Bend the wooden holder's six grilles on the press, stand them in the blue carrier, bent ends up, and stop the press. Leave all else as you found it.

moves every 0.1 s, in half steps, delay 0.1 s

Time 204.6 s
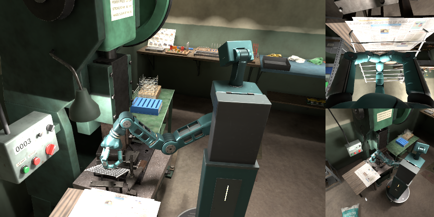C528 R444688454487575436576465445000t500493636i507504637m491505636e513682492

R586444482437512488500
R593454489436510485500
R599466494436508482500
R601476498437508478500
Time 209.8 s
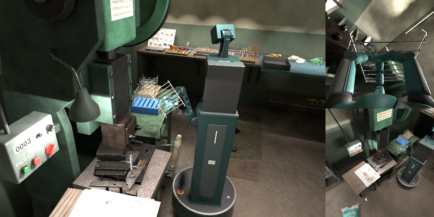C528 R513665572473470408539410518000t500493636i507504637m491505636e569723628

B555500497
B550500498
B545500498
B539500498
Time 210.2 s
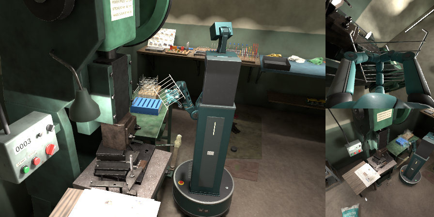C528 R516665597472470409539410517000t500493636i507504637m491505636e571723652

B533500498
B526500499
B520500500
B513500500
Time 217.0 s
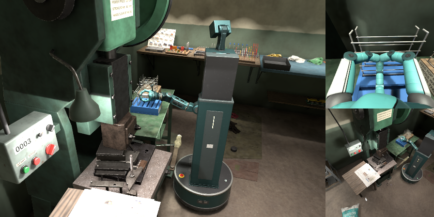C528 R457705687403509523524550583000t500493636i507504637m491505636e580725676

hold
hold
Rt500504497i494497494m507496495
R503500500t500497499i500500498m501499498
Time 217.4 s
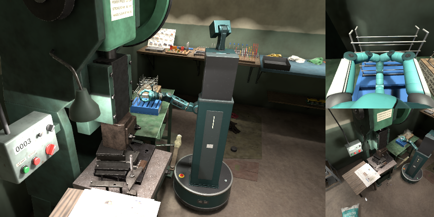C528 R457705687403509523524550583000t500493636i507504637m491505636e580725676

Rt500492500i506503499m496502500
R500500500t500491501i507504500m495503501
Rt500492501i507504500m495503501
Rt500495501i505503500
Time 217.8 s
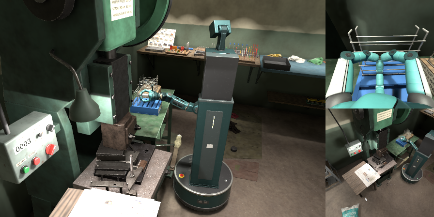C528 R457705687403508522524550583010t500487636i511507637m489507636e580725676

Rt500499500i502501500
Rt500501500i499500500
R503500500
R507500498
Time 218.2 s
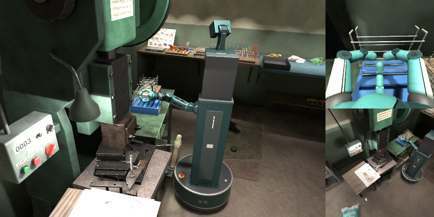C528 R457705687403508522524550583017t500483637i515509636m486508636e580725676

R518496496
R532492494
R540486493508498503500
R543478492520496507500
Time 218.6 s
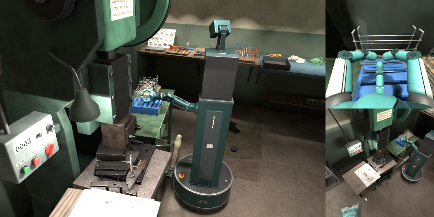C528 R461704686403509523524550583016t500484637i514508636m486508636e583726675

R535468494539494512500
R525458496554492518500
R516450499565492523500
R510448500569492524500
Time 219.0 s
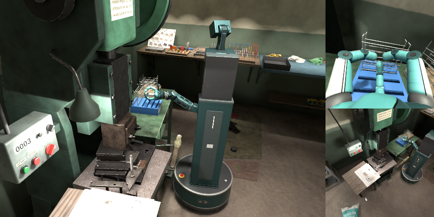C528 R469697685402495519517528595016t500484637i514508636m486508636e588727675

R508448503570490527500
R506452505570490527500
R504454505568490529500
R501452508568488529500
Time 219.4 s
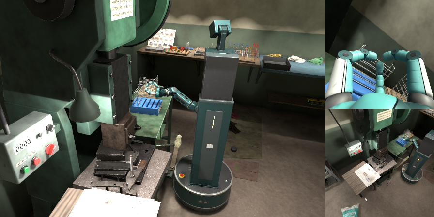C528 R471685684405469502509478597016t500484637i514508636m486508636e584726679

R497454510568488529500
R494456511568488529500
R492456511567488530500
R492456514567486530500
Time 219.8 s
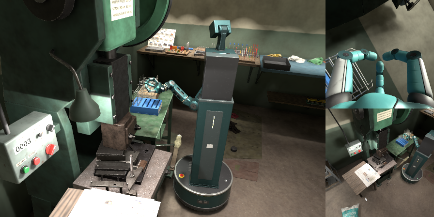C528 R471675686414455474511435575016t500484637i514508636m486508636e573721687

R492458517567486527500
R494458521567484527500
R498460523567482527500
R498462526567482527500
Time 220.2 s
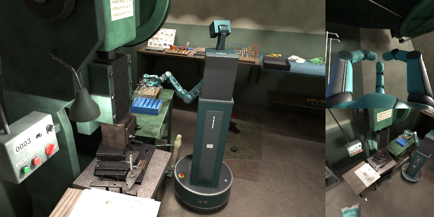C528 R469666688429460443522409536016t500484637i514508636m486508636e560711699

R500462530567482527500
R503462532565480526500
R505464536565480523500
R508468536560480523500
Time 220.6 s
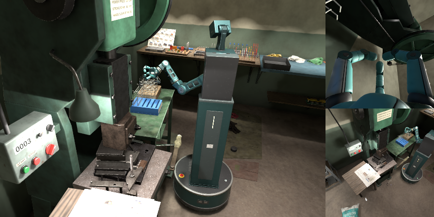C528 R470659694445482418539408493016t500484637i514508636m486508636e550695710

R507474528547484517500
R504482518530490510500
R501492508516496505500
R500498503506498502500
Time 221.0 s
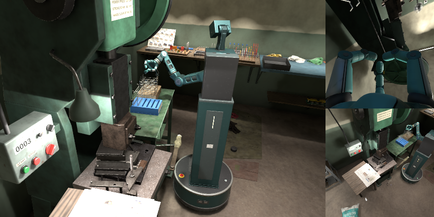C528 R472654700456507410552421468016t500484637i514508636m486508636e544681717

hold
hold
hold
hold
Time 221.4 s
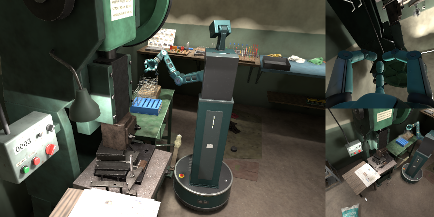C528 R472654701457509410553422467016t500484637i514508636m486508636e544680717

B505500500
B517500499
B531500498
B543500497
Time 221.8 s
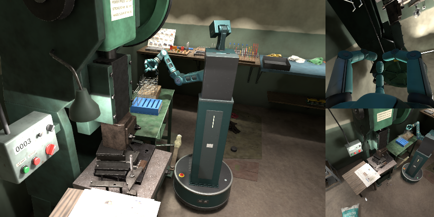C528 R472653702457510410553422466016t500484637i514508636m486508636e544680720

B552500497
B558500496
B561500496
B561500496
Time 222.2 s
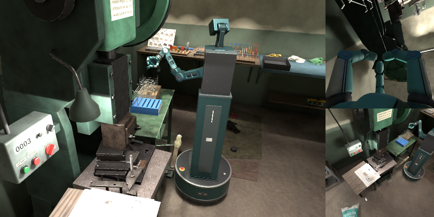C528 R475654723456509410553422466016t500484637i514508636m486508636e547680742

B557500497
B549500497
B539500497
B527500498
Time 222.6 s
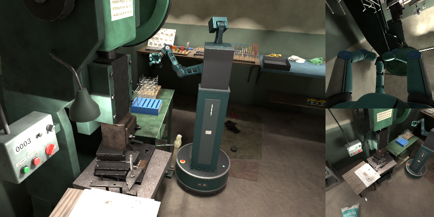C528 R479654753455509411553422466016t500484637i514508636m486508636e551680767

B513500499
hold
hold
hold
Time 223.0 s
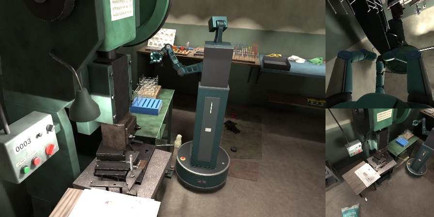C528 R481654760455509411553422466016t500484637i514508636m486508636e553680775

hold
hold
hold
hold
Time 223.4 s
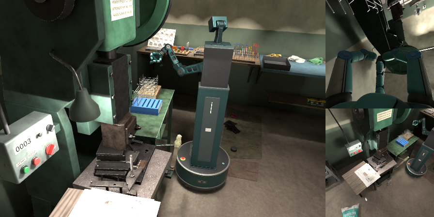C528 R480654760455509411553422465016t500484637i514508636m486508636e553680775

hold
hold
R500512507506496502500
R499526512512492504500
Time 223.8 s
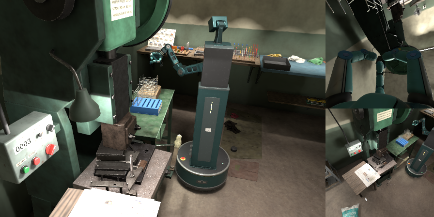C528 R480654759455509411553422465016t500484637i514508636m486508636e553680775

R497548520521486508500
R494568528530478513500
R494584535536474515500
R494590538541472516500
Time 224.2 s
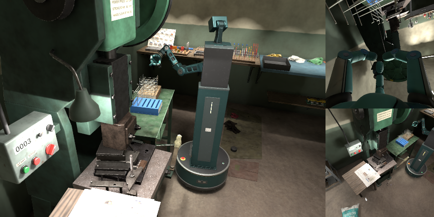C528 R480664763464521409561432460016t500484637i514508636m486508636e552679775

R496586539541472516500
R496578535536474515500
R498560523527482510500
R499536514518490506500
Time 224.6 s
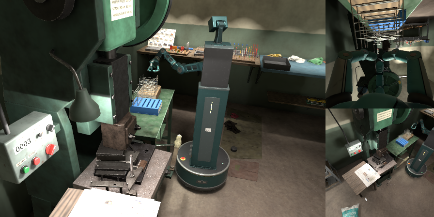C528 R479683772480543412576451458016t500484637i514508636m486508636e551676776

R500518507510494503500
hold
hold
hold
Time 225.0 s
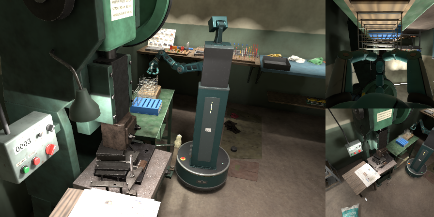C528 R479689774483550415580457459016t500484637i514508636m486508636e551675776

hold
hold
R498506486
R496514472
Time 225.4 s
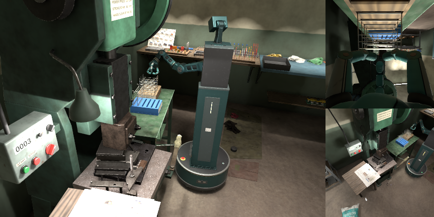C528 R479689774483550415580457459016t500484637i514508636m486508636e551675776

R494522458
R491526451
R492524457
R494518471
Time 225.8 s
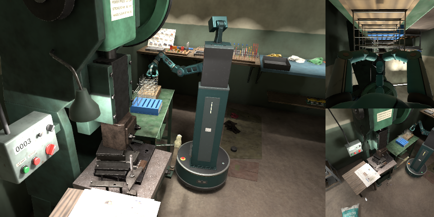C528 R478693765483550415580457459016t500484637i514508636m486508636e551682771

R497512480
R498508486
hold
hold
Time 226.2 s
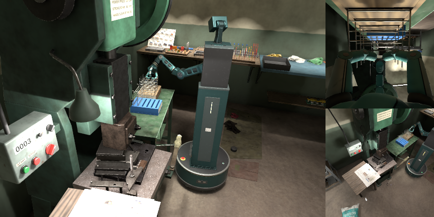C528 R477696760483550415580456459016t500484637i514508636m486508636e551685768

hold
hold
hold
hold
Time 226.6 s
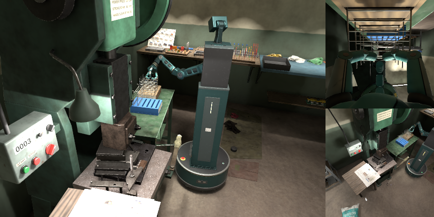C528 R477696760483550415580457459016t500484637i514508636m486508636e551685768

hold
hold
hold
hold
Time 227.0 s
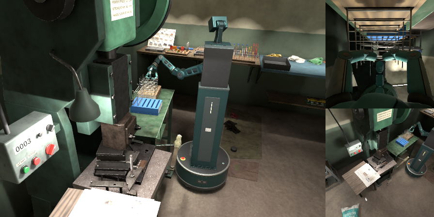C528 R477696760483550415580457459016t500484637i514508636m486508636e551685768

hold
hold
hold
Rt500501500i499500500m501499500
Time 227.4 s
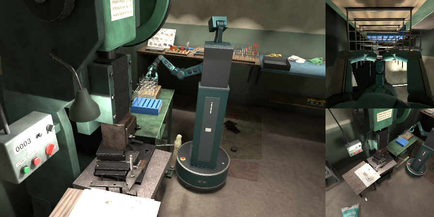C528 R477696760483550415580457459016t500484637i514508636m486508636e551685768

Rt500505500i496498500m504498500
hold
Rt500505500i496498500m504497500
Rt500505500i496497500m504497500
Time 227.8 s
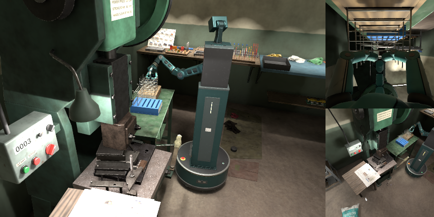C528 R477696760483550415580457459011t500487637i512507636m488507637e551685768

Rt500505500i496498500m504497500
Rt500505500i496497500m500500499
Rt500502500m502499499
Rt500502497i497498497m505497496
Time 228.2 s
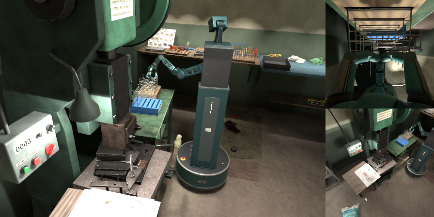C528 R477696760483550415580457459001t500493637i508504637m491505638e551685768

Rt500503497i496498496m506496496
R500500503t500504497i495497496m507496496
R500494503
R500484503
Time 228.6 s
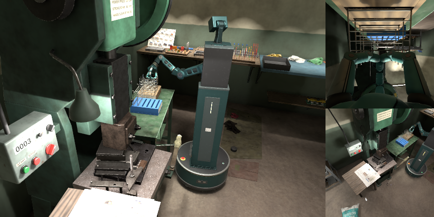C528 R477696760483550415580457459000t500493637i507504637m491505637e551685768

R500466503
R502452507
R506440515
R509432524499502502500
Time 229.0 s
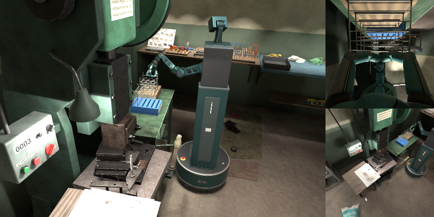C528 R477690761483550415580457458000t500493637i507504637m491505637e550682769

R522434541496508502500t500504497
R541440558492516501500t500505496i494497495m507496495
R568452573488526503500i493496495m508495495
R589464581486534505500t500506496i493496494m509495494
